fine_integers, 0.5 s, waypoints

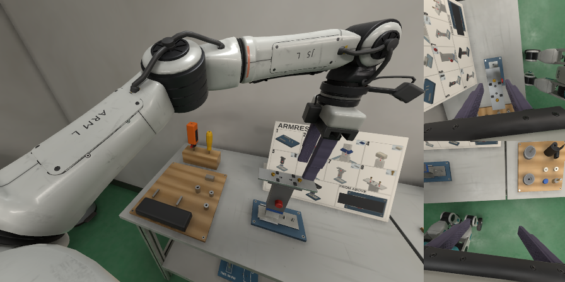R 343 -375 271, 0 0 -100, 0 -100 0, 128. L 510 -32 249, 0 0 -100, -98 -19 0, 58. Base. Head 30 32. Camera 148 44 498, 74 42 -53, 49 -87 0
34335,-37470,27089,31416,-20,3,12800,50979,-3226,24907,-24204,20020,-64,5828,0,0,0,5163,5574

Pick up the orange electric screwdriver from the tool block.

34368,-37454,27082,31417,-20,4,12800,50969,-3216,26822,-24188,20021,-38,6399,0,1,1,5136,5582
